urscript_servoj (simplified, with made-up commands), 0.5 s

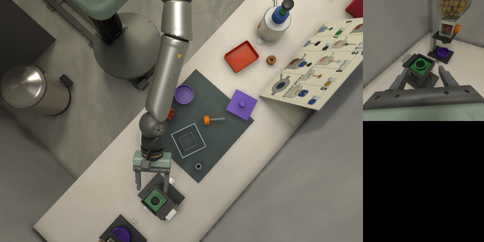R joints -12 69 -63 87 -64 -15 -57, 686 -398 179, 52 -66 -55, -78 -62 0, 74. Torso joints 526. Camera 687 -253 1072, -8 8 -99, 74 67 -1
servoj([-0.2019, 1.2049, -1.1024, 1.5266, -1.1248, -0.2668, -0.9877])
rq_move(83)
set_torso([0.526])

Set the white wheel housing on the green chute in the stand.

servoj([-0.4833, 1.3500, -1.2821, 1.9417, -0.6999, -0.5417, -1.2347])
